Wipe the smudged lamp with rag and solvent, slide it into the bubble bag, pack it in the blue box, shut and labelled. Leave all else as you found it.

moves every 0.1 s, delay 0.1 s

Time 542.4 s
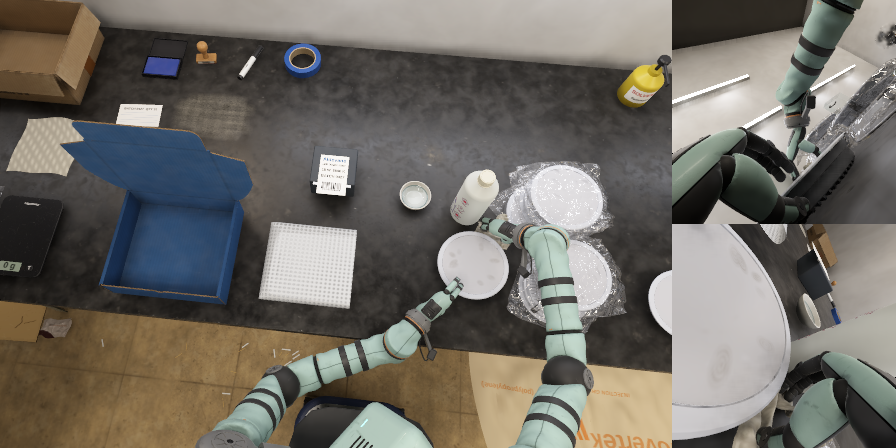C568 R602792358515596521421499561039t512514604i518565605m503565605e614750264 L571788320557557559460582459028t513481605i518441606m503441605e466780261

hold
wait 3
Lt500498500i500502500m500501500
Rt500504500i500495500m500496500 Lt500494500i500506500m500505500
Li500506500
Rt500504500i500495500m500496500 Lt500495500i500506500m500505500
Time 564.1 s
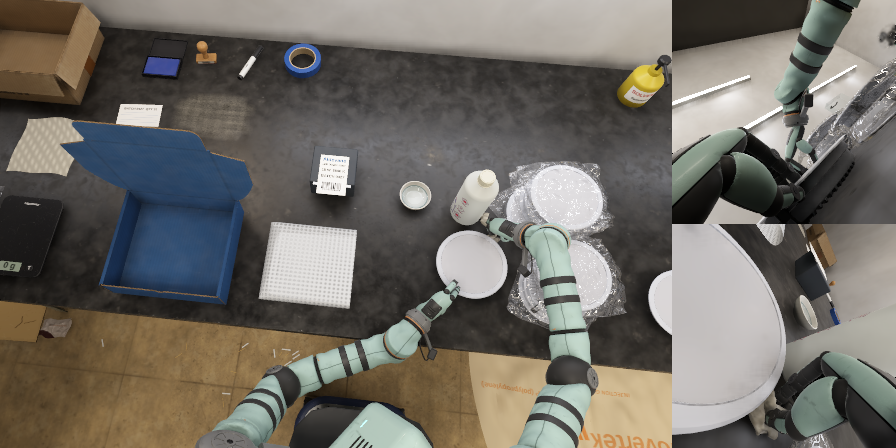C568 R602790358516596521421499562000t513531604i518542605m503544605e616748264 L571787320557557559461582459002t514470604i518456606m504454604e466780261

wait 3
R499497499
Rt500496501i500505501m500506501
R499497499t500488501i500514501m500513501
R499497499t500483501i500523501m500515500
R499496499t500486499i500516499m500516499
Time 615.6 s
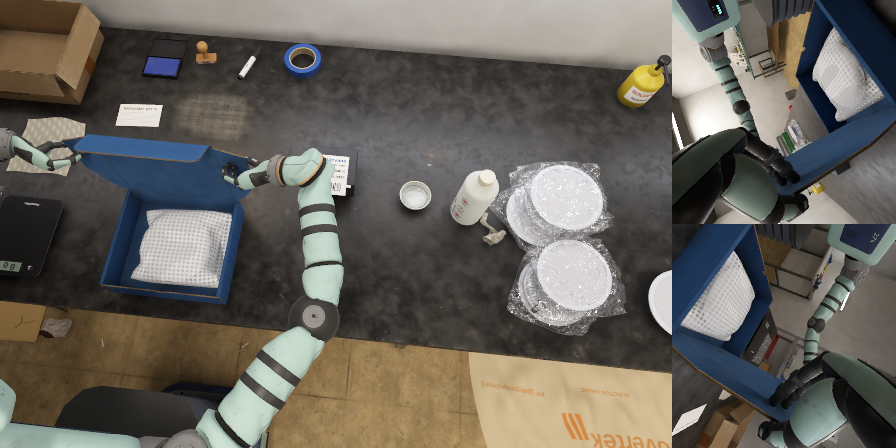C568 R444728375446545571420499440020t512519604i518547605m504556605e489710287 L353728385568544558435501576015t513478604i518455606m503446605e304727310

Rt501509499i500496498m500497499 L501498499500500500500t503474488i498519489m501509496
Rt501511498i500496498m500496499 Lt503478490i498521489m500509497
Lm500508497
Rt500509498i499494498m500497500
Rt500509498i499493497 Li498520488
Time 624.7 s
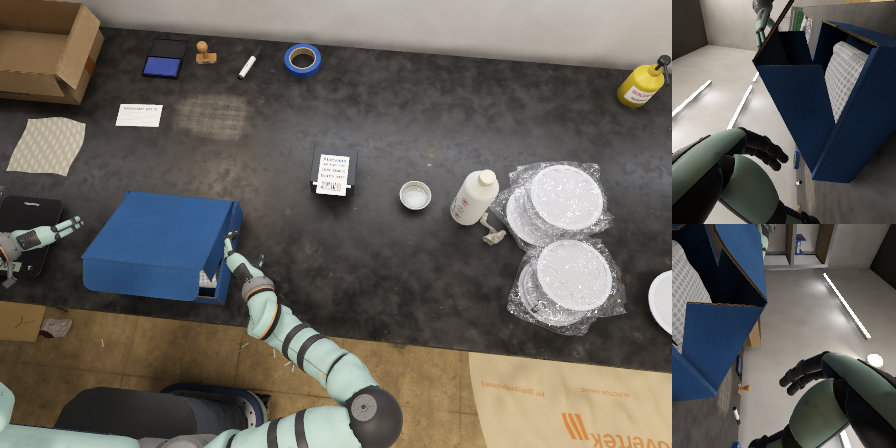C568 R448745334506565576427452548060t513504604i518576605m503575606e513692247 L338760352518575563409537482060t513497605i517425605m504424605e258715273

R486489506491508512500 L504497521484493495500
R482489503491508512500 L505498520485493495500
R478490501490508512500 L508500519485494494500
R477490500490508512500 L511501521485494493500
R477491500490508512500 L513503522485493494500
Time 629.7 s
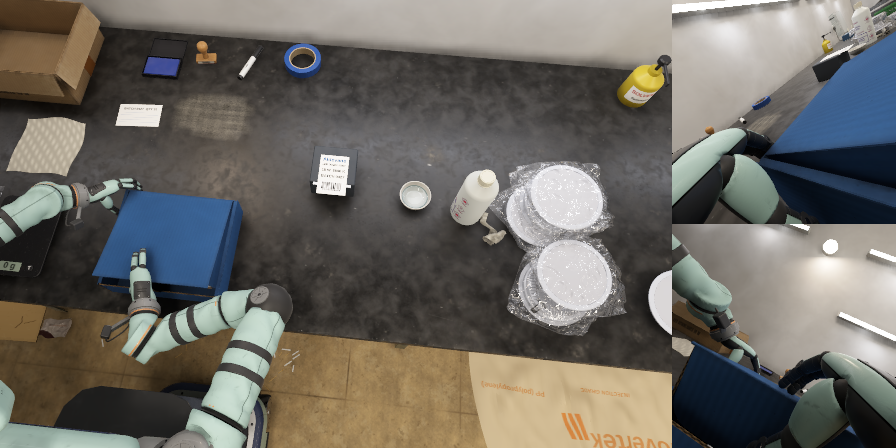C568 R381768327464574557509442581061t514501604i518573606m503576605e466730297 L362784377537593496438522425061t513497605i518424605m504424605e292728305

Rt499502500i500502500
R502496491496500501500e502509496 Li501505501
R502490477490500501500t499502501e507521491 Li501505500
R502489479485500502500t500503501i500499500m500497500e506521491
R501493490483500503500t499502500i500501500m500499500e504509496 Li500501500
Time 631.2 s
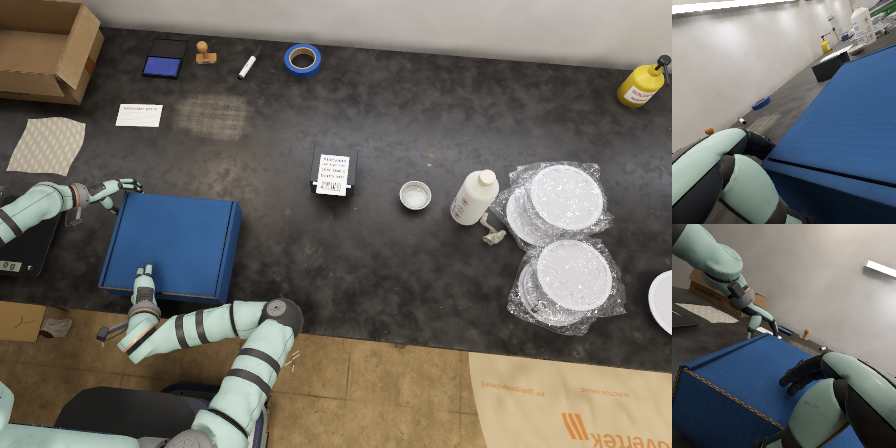C568 R382775319461587530511472595061t512503604i518576606m503576605e471740292 L362784377537593496437522425060t513497605i517425606m504424605e292728305

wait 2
Rm499497500
R502497500t500505500i500497500m499495500 L500496501t500496500i500502500m500504500
R507485501t500510500i500492500m499490500 L499486503t500491500i500508500m500509500
R515473503t500513500i500489500m500488500e512481502 L498474504t500488500i500510500m500512500e496483502
R525470506501501499500t500512500i500489500m500488500e519475499 L497466504t500495500i500509500m500505500
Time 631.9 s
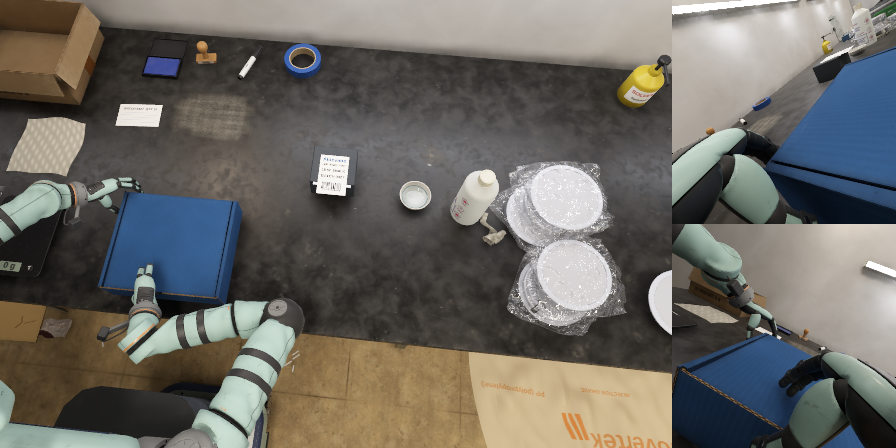C568 R383773319461587530511472595052t513507604i518572606m503571605e472739292 L361781378538593496437522425053t513493605i517427606m504428605e292727305

R533473511504502496500t500510500i500488500m500490500e524475495 L497464503501502501500t500497500m500504500
R540480515506503494500t500502500i500494500m500495500e527477490 L499472499504506503500t500501500i500501500m500501500
R544487518507505493500t500502500i500495500m500497500e528480486 L502483494507509505500t501491499i500506499m500504499
R545490519507505493500t500499500e527482483 L503487492509511506500t500498500i500501500m500501500
R546491519507505492500t501510498i500492498m500496499e526483482 L504489490509513506500t500499500
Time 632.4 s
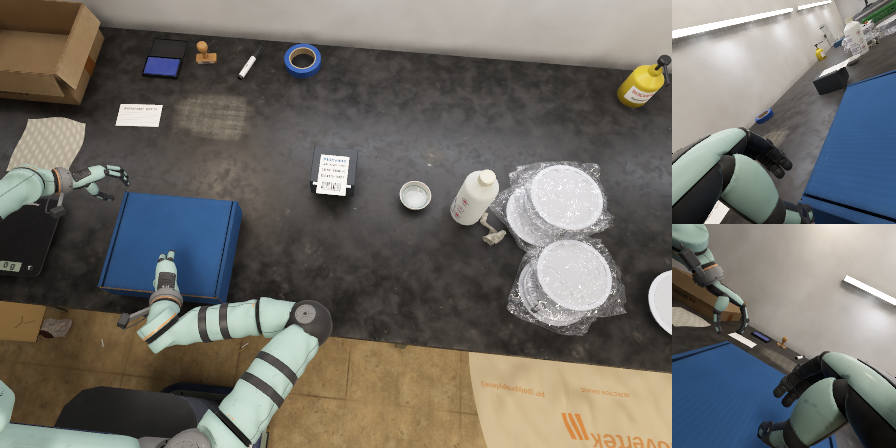C568 R399761325468587537513465593027t513519604i518559606m503558605e487725287 L360767379534594498432523430039t513487605i517436606m504436605e290718305

R547491519507505492500t500502500i500499500m500499500e524483481 L505491489509513506500
R547491520508504492500t500507499i500496499m500497499e522484479 L505491489509513506500
R546492520508504492500t500498501i500503501m500501501e519486479 L505491489509513506500
R546495519507505493500m500501500e516489480 L505491489509513506500
R546500519507505494500e514493481 L505491488509513506500
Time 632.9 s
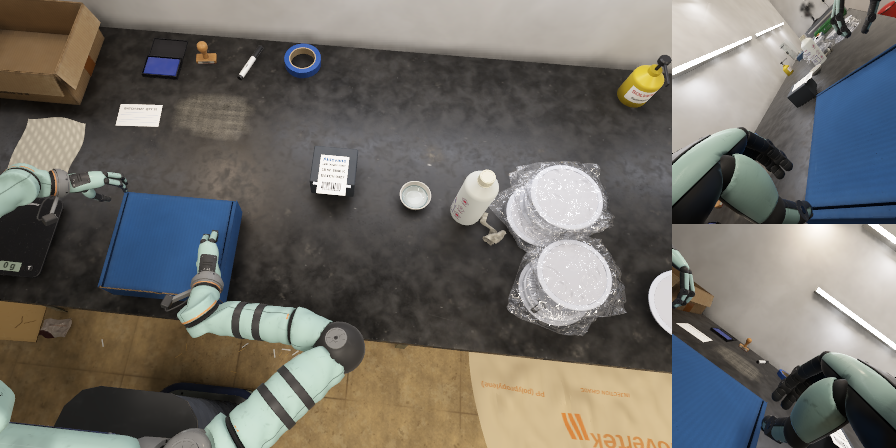C568 R428756338487584553514449585017t513525604i518554605m503555605e502716274 L362762373523597509414524456035t513485605i517437606m504437605e288715304

R546505519507504495500t500499500i500501500e512498482 L504492489509512506500
R547509519507504495500e510500484 L504493491508510505500
R547511518507504495500e508502486 L504494493506508504500
R546512518507504495500e506504489 L502496496
R546512519507504496500e504506492 L501498499
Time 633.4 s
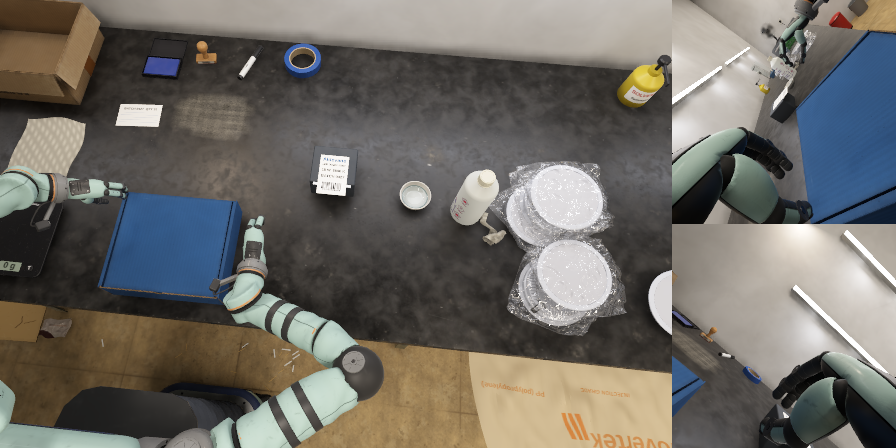C568 R454759349500577564514437576022t513522604i518556606m503556605e509714264 L363758368516597521404520478035t513485605i517437606m504437605e286713303

R546512519507504496500e503507494
R546513518507504495500e501508497
R547513518507504495500e500510499 L501500500500501500500
R544511518507504496500e498512502
R537511516506503497500e497512503
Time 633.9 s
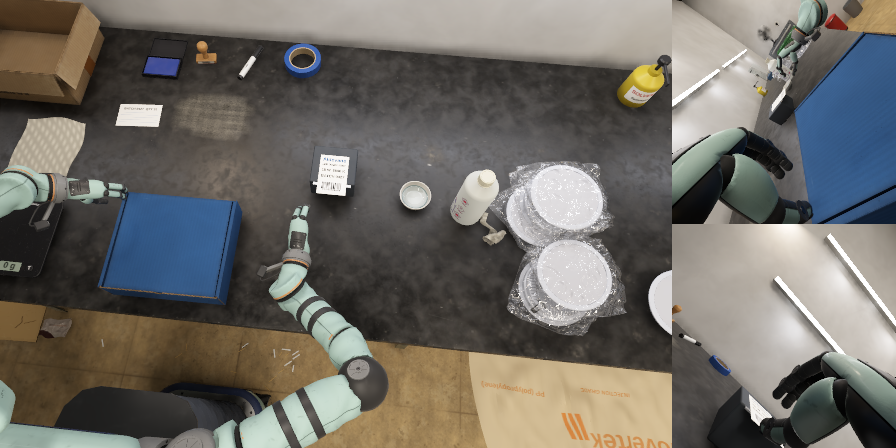C568 R480766360511567573513426566022t513522604i518556606m503556605e510718261 L363758368516597521404520480035t513485605i517437606m504437605e286713303

R528507512505502498500e497509503
R515503505
R504501501501501500500
hold
hold
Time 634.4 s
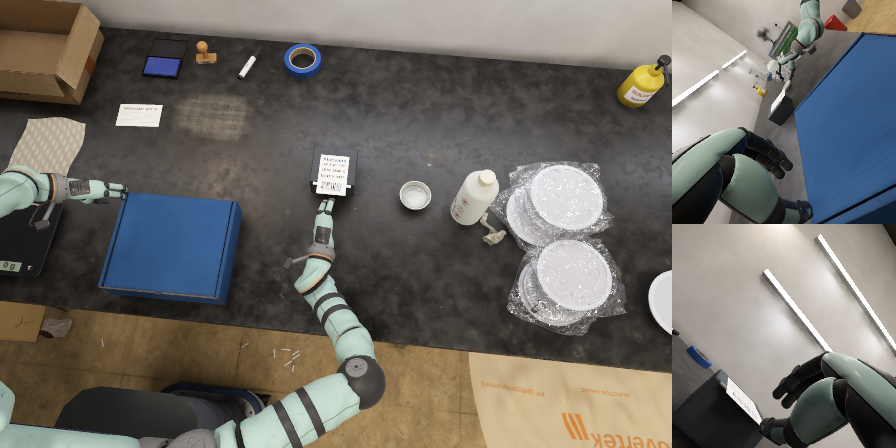C568 R492769366516562577512421561022t513522604i518556606m503556605e509721261 L363758368516597521404520480035t513485605i517437606m504437605e286713303

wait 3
L501499500
hold
hold
R502505506503499499500
R503511513506498499500
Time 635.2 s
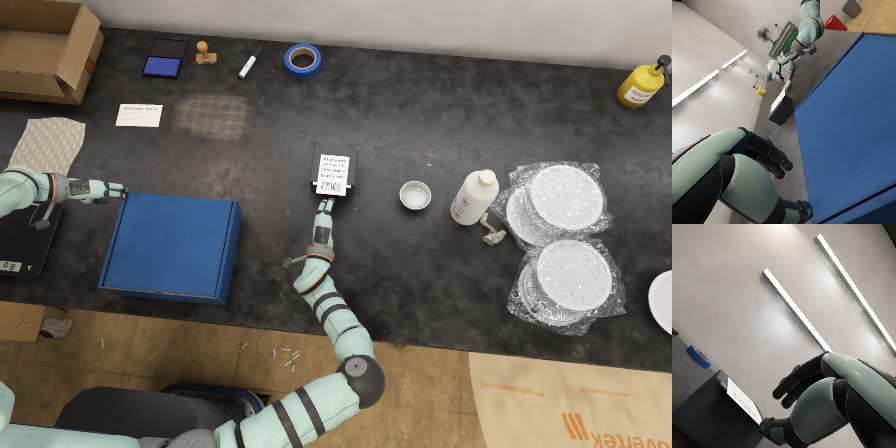C568 R492769366516561578512421560022t513522604i518556606m503556605e509722262 L363758368516597521404520480035t513485605i517437606m504437605e286713303

R503515519508497499500
R503516522509497498500
R503511521506498498500e485524513
R503504518503499499500e488518509
R503501515e490512508
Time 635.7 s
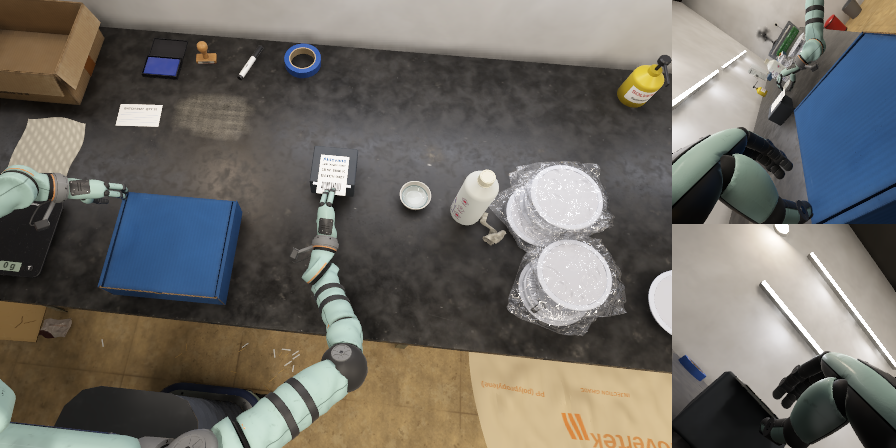C568 R493776378514551585507414550022t513522604i518556606m503556605e502734269 L363758368516597521404520480035t513485605i517437606m504437605e286713303

R503499512e492506507
R502499507e495503504
hold
hold
hold
Rt500505500i500494500m500495500
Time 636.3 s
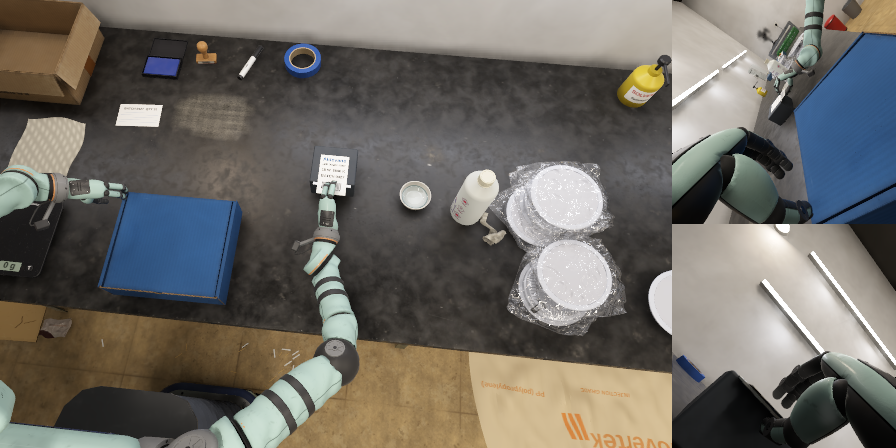C568 R494776382514550586507413549022t513522604i518556606m503556605e499738271 L363758368516597521404520480035t513485605i517437606m504437605e286713303

hold
Rt500505500i500494500m500495500
Rt500504500i500494500m500495500
Rt500504500i500494500m500495500
Rt500504500i500493500m500495500
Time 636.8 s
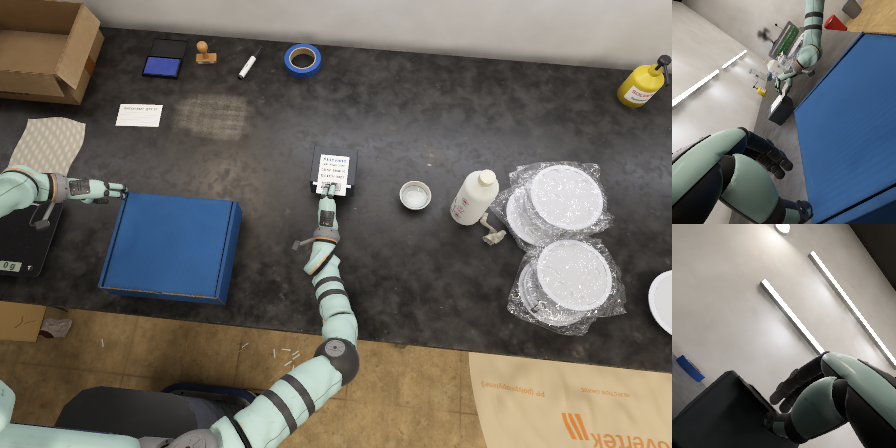C568 R494776382514550586507413549008t513528604i518548606m503549605e499738271 L363758368516597521404520480035t513485605i517437606m504437605e286713303

Rt500504500i500494499m500495500
Rt500504500i500498499m500495500
Rt500503499i499496499m500500499
Rt500508497i499492498m500499499
Rt501513495i499489496m501497498
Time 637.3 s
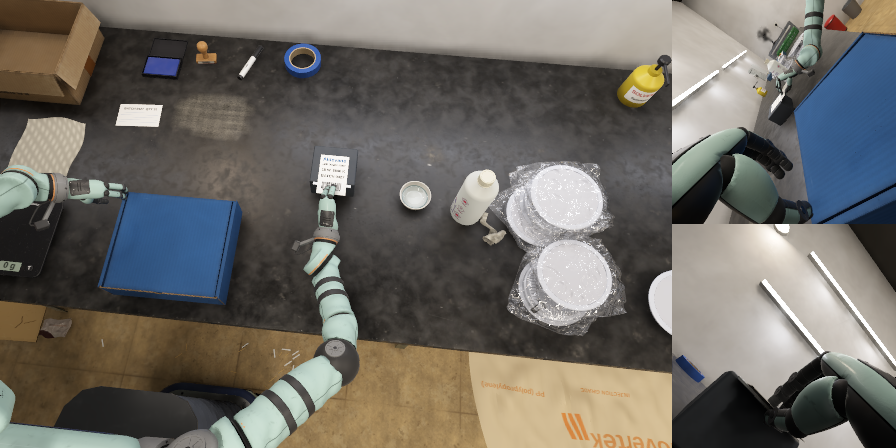C568 R494776382514550586507413549001t513531605i518545606m503545605e499738271 L363758368516597521404520480035t513485605i517437606m504437605e286713303

Ri499489495m501496498
hold
Rt501510496
hold
hold
R501496499
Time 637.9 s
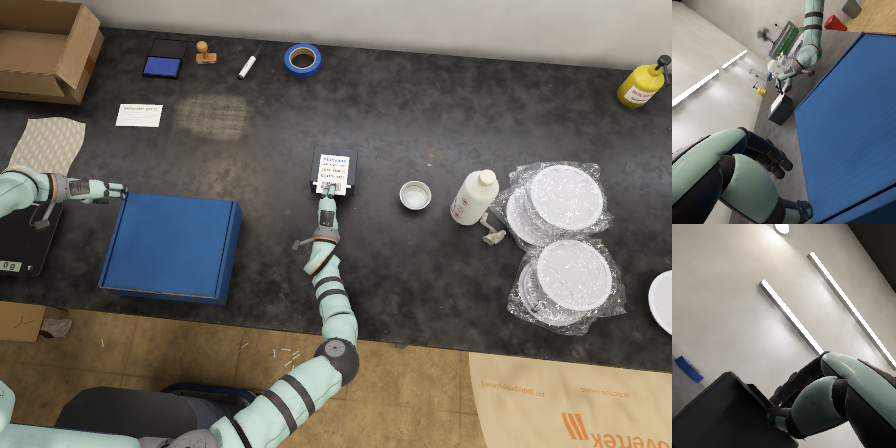C568 R494776382514549586507413549000t513533604i518544606m504545605e499738271 L363758368516597521404520480035t513485605i517437606m504437605e286713303

R501491498
R500486496
R500482495
R499479494
R496478494
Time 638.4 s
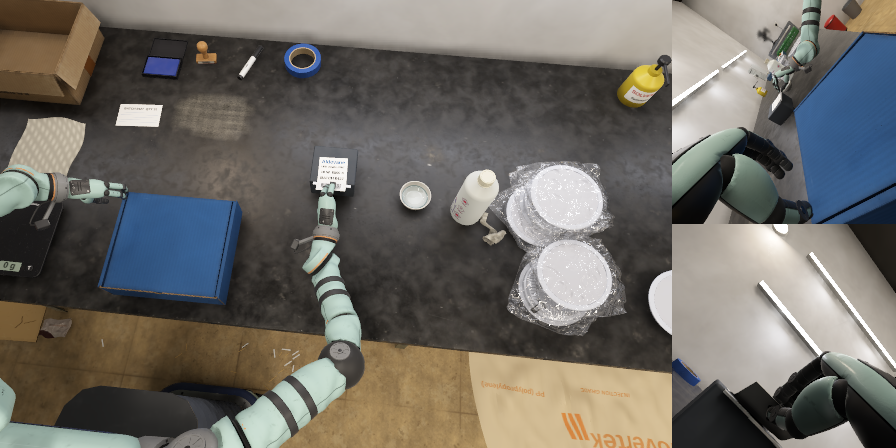C568 R494770381514550585507413549000t513534603i518542605m504544604e502734269 L363758368516597521404520480035t513485605i517437606m504437605e286713303

R490476492
R485473489e509481493
R482473487
R479474487
R474479485499499501500
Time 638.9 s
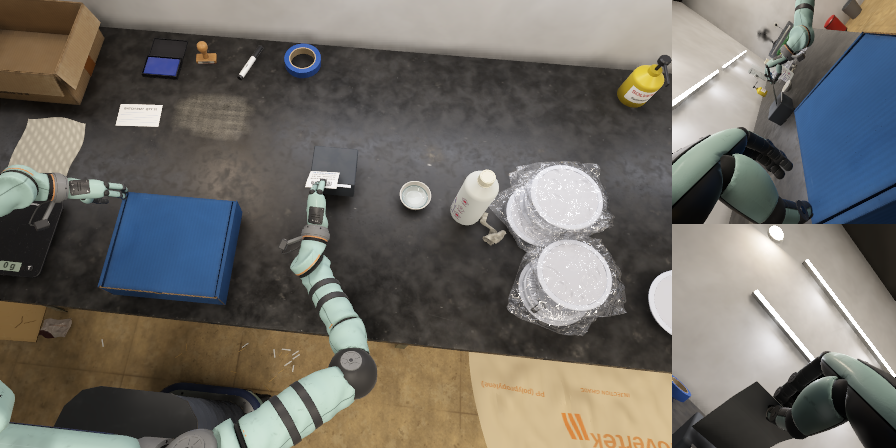C568 R487757376514550585507413549000t513534603i518542605m504544604e507726265 L363758368516597521404520480035t513485605i517437606m504437605e286713303

R468483483498499501500
R462489481497499500500e500494502
R457494480496499501500e497496507
R455496480496499501500
R454497480496498500500
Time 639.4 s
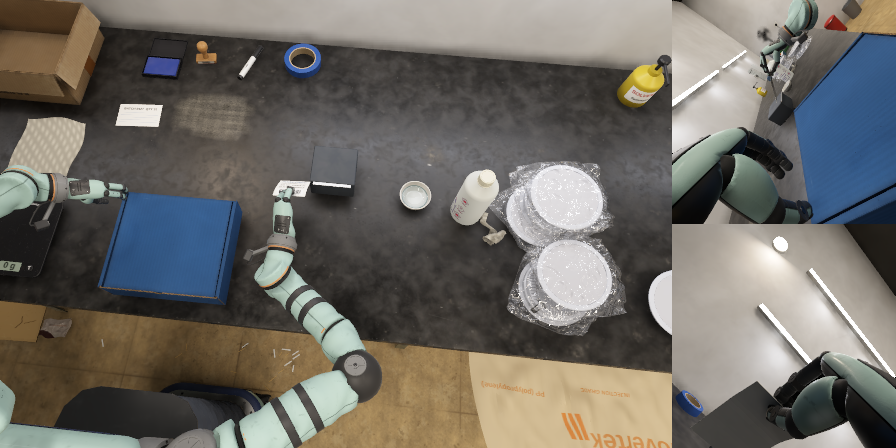C568 R467749366513554583508416554000t513534603i518542605m504544604e508722264 L363758368516597521404520480035t513485605i517437606m504437605e286713303

R454497479496498501500
R454496479496499501500e486512517
R454496479496499501500e483513520
R454497480496498501500e479517521
R454498482496499500500e474521523
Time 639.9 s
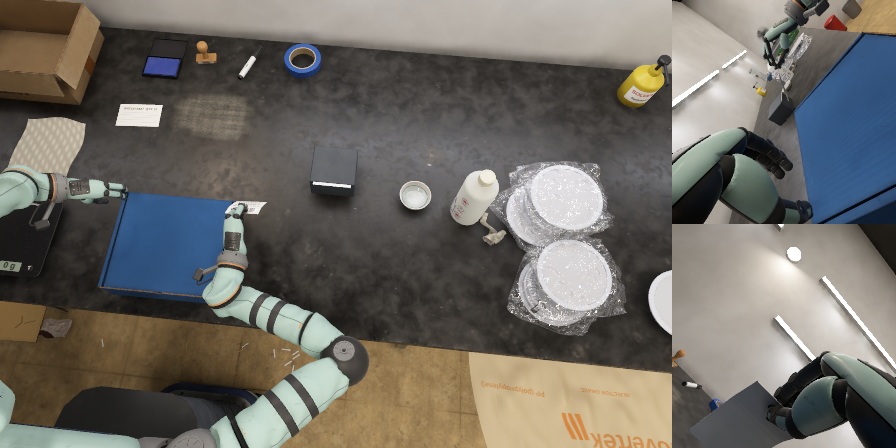C568 R441748354510561579507420560000t513534603i518542605m504544604e502728272 L363758368516597521404520480035t513485605i517437606m504437605e286713303

R454499484497499500500e468524524
R453503488e462527524
R452506493e456528523
R451508496e453525520
R452509497e452522516
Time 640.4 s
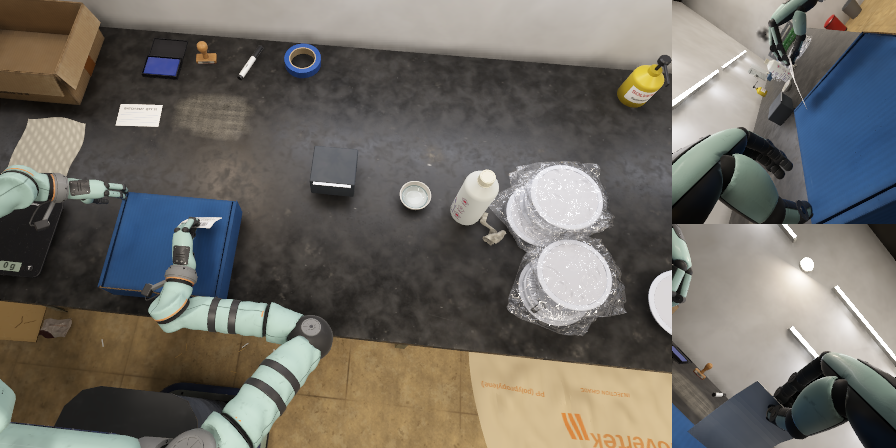C568 R414749346509564576506423564000t513534603i518542605m504544604e483741284 L363758368516597521404520480035t513485605i517437606m504437605e286713303

R459508498e457517512
R468506498e466511508
R483503498
hold
R501499499
